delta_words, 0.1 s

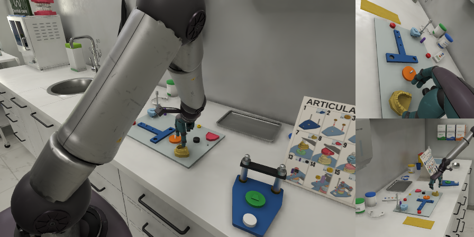R 13 464 695, 0 100 0, -17 0 99, 59, tips 15 10 125, 24 84 125, 6 84 125, -10 40 66, -21 39 60. Base. Camera 549, 0 48 88, 100 1 0

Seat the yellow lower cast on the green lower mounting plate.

R left 1 down 34 tipaway 0 open 1t500500500i500500500m500500500r500500500l500500500 B500500500
